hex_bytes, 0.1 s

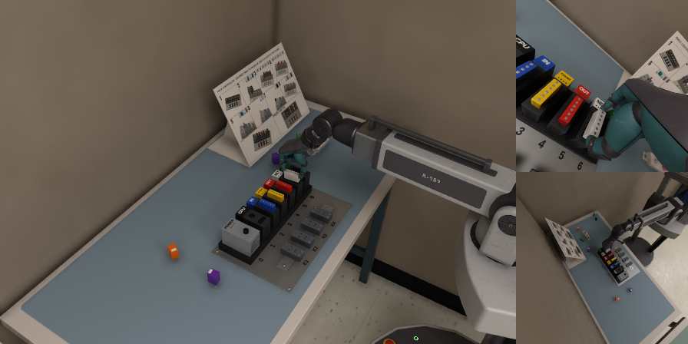R 118 1021 1196, 6 100 -6, -84 8 53, 24, tips 15 14 122, 15 74 123, 7 33 70, -8 29 65, -17 31 57. Base. Camera 1142, 1 65 76, 100 -1 0

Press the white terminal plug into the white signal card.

802813808800800800E6E800800800800800800800800800800800800800800800800800800
